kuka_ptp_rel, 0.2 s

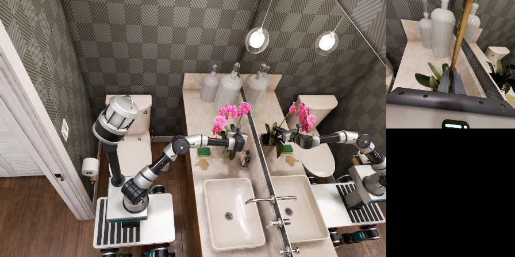R joints -41 56 -52 59 99 71 88, 701 406 284, 28 79 -55, 95 -30 6, 9. Torso joints 209. Camera 96 -607 1745, 17 57 -81, 99 -11 13

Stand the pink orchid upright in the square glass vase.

PTP_REL {A1 -0.07, A2 -0.02, A3 0.03, A4 0.18, A5 0.08, A6 -0.11, A7 -0.29}
GRIP(0.0)
